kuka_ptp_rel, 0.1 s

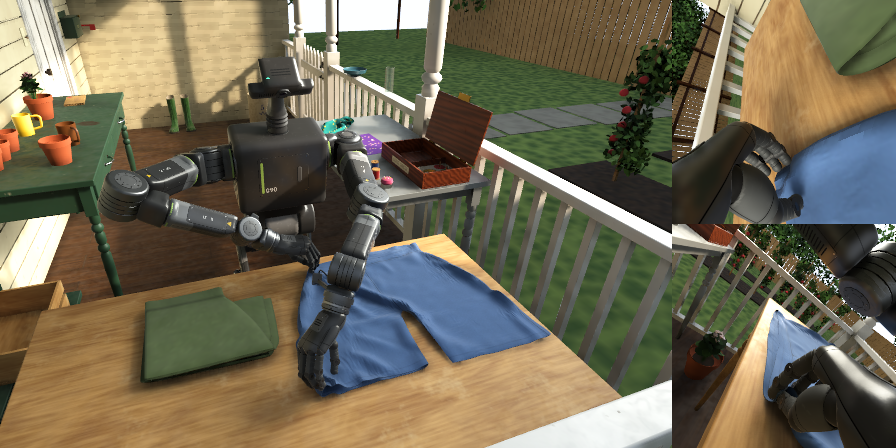R joints 112 40 -126 132 35 -8 47, 323 10 22, 3 35 -94, 8 93 35, 0, tips 15 54 119, 28 55 125, 2 59 126, -13 51 122, -28 52 109. L joints 90 -6 -74 29 81 -50 -47, 724 -66 27, 34 12 -93, -33 95 0, 36, tips 15 -22 124, 21 -72 125, 4 -72 125, -12 -73 122, -27 -75 109. Torso joints 191. Base. Camera 1336 -247 756, -82 28 -50, 32 95 0

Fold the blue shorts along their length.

L: PTP_REL {A1 -0.21, A2 0.23, A3 0.03, A4 0.54, A5 -0.38, A6 0.20, A7 0.17}
L: GRIP(35.8)
